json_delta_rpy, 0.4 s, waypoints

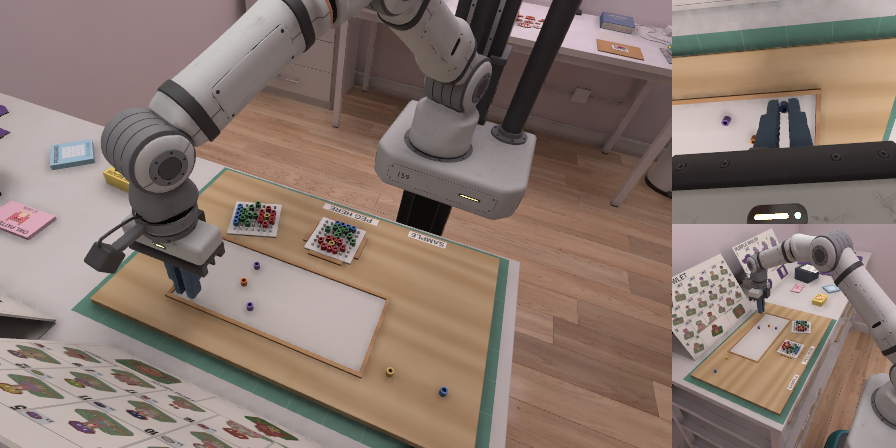R 702 -204 60, 0 0 -100, 7 -100 0, 9. Camera 944 99 528, -68 -26 -69, -43 90 8

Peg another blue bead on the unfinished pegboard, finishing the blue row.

{"arm": {"position": {"x": -136.2, "y": 55.6, "z": 7.7}, "rotation": {"roll": 0.0, "pitch": 0.1, "yaw": 0.0}, "grip": 0.05}}
